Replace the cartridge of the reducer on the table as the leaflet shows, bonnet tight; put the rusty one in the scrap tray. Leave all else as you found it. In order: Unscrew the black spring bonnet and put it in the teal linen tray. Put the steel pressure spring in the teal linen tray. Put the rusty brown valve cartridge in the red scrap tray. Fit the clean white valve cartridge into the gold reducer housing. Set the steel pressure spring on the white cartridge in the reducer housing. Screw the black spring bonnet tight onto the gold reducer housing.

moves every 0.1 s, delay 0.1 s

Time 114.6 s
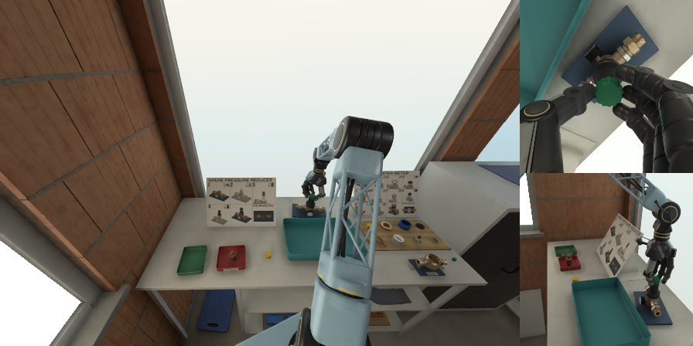C533 R588676453500600500461500592034t500473675i530520677m500531679r470521677e570545357

R499501501500548500500
R499501501500548500500
R500501501500548500500
R500501501500548500500
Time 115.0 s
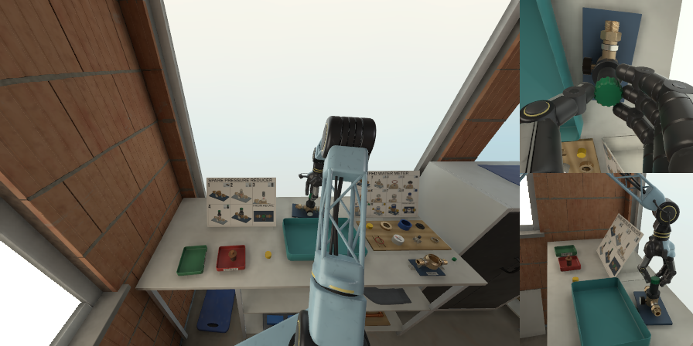C533 R588676453500600500530500595034t500473676i530520677m500531679r470521677e562544358

R500502501500548500500
R500502501500548500500
R500501501500548500500
R500502501500549500500
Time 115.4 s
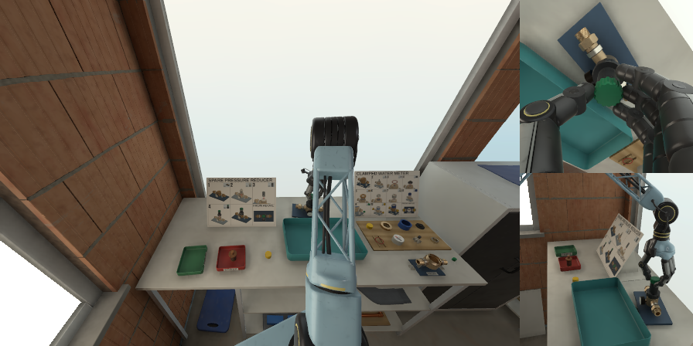C533 R587676453500600500590500545034t500473676i530520677m500531679r470521677e554545361

R500502502500548500500
R501502501499548500500
R501502501499548500500
R501502501500548500500
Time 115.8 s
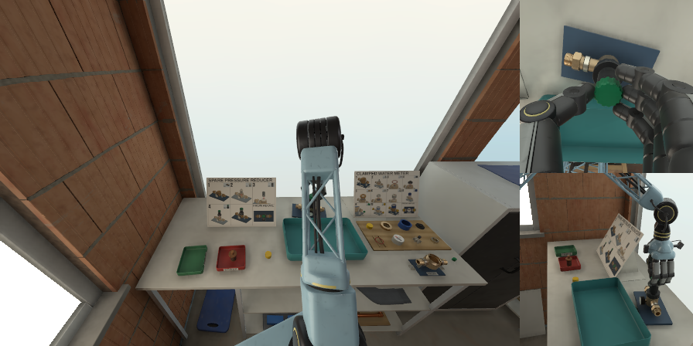C533 R587676453500600500599500484034t500473676i530520677m500531679r470521677e545547363

R501502501500548500500
R501502501500548500500
R501502501500541500500
R501502500500531500500
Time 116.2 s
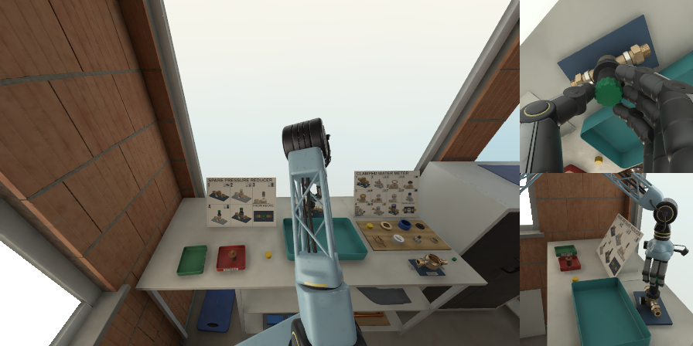C533 R588676454501600500567500426034t500473676i530520677m500531679r470521677e538550366

R501502500499525500500t500507498m500490498
R501502500499523500500t500506498m500491498r500501500
R501502500500523500500i500501500
R501502500500523500500m500490498
